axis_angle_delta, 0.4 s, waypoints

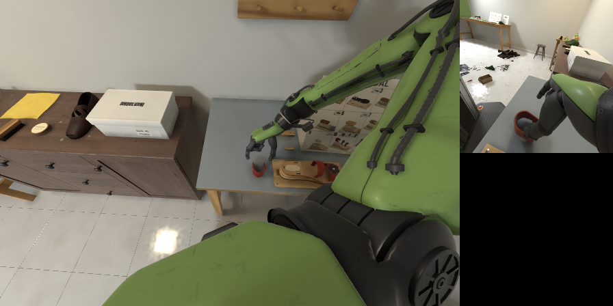R 341 -236 89, -35 20 -91, 41 91 4, 47, tips 15 5 124, 15 89 125, 6 43 74, -10 40 66. Base. Head -22 58. Camera 114 -26 581, 49 -20 -85, -38 -93 0

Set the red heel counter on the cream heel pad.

position: 0.1 0.1 -1.4; rotation: 0.75 0.52 0.40 0.4; gripper: 4.7; thumb: -0.1 0.1 0.0; index: 0.0 0.0 0.0; middle: 0.0 0.0 0.0; ring: 0.0 0.1 -0.1
